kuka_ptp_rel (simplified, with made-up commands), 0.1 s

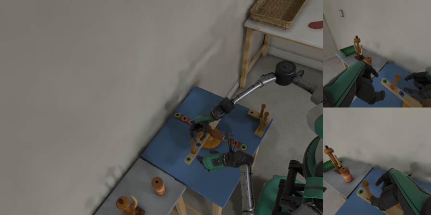R joints 98 33 -94 91 66 -37 83, 616 44 182, 1 64 -77, 100 1 2, 19, tips 15 23 124, 15 71 126, 7 44 73, -10 40 65, -22 40 58. L joints 89 60 -75 130 41 -82 128, 534 146 233, 45 -45 -77, -71 -71 0, 28, tips 16 -17 125, 16 -77 126, 7 -43 74, -10 -40 66, -21 -39 59. Torso joints 230. Base. Camera 314 674 1401, 36 -48 -80, -89 -43 -15

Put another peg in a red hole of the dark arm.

R: PTP_REL {A1 1.30, A2 3.43, A3 0.44, A4 3.42, A5 1.59, A6 -1.09, A7 -0.69}
R: GRIP(19.7)
R: SET_middle({middle_x 0.3, middle_y -0.6, middle_z 1.4})
R: SET_little({little_x 1.0, little_y -1.0, little_z 1.1})
L: PTP_REL {A1 -0.18, A2 -0.08, A3 -0.16, A4 -0.06, A5 -0.23, A6 0.08, A7 0.10}
L: GRIP(27.9)
SET_torso({t1 1.3})
